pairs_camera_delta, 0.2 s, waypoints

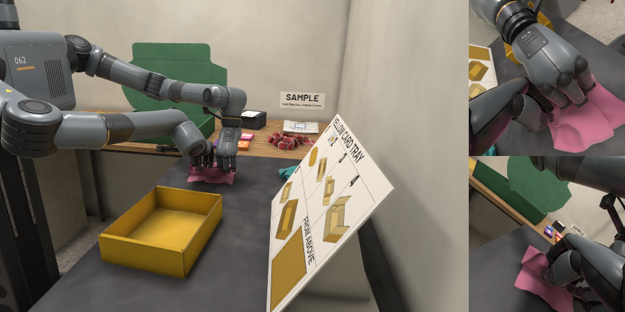R -110 36 1038, 4 76 65, 16 -65 75, 0, tips 17 39 122, 24 56 124, 6 56 125, -13 52 122. L -30 37 1032, 4 76 65, 15 -65 75, 0, tips 18 -40 122, 24 -54 124, 6 -53 123, -13 -50 121. Base. Camera 444, 1 -93 -35

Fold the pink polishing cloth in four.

R: position x=+0 y=+0 z=+0 rotation rx=-0.1 ry=+0.0 rz=+0.1 grip=-1 thumb thumb_x=+1 thumb_y=+5 thumb_z=-1 index index_x=+0 index_y=-3 index_z=-1 middle middle_x=+0 middle_y=-2 middle_z=-1 ring ring_x=+0 ring_y=+2 ring_z=+0 | L: position x=+0 y=+0 z=+0 rotation rx=-0.4 ry=+0.2 rz=-0.3 thumb thumb_x=+0 thumb_y=-5 thumb_z=-2 index index_x=+0 index_y=+5 index_z=-2 middle middle_x=+0 middle_y=-2 middle_z=+0 ring ring_x=+0 ring_y=-2 ring_z=+0 | base forward=+0 left=+0 turn_left=+0.0
